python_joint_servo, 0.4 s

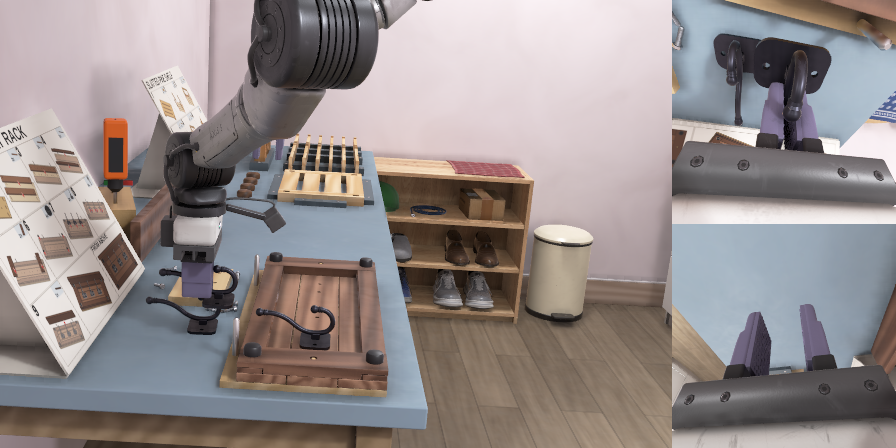R joints -60 24 -6 127 7 -64 111, 20 -289 179, 0 0 -100, 100 0 0, 31. L joints -25 37 -51 106 1 -64 61, 71 202 78, 0 0 -100, -3 100 0, 6. Torso joints 761. Base. Camera -96 1296 462, -1 -97 -25, -100 0 6
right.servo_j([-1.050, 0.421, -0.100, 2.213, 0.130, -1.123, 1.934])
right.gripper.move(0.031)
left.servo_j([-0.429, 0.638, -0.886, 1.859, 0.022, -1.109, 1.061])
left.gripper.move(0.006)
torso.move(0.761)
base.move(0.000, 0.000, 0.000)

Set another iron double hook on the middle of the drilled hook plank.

right.servo_j([-1.049, 0.421, -0.100, 2.213, 0.129, -1.123, 1.934])
left.servo_j([-0.563, 0.512, -0.976, 1.813, -0.233, -1.107, 1.155])
left.gripper.move(0.000)
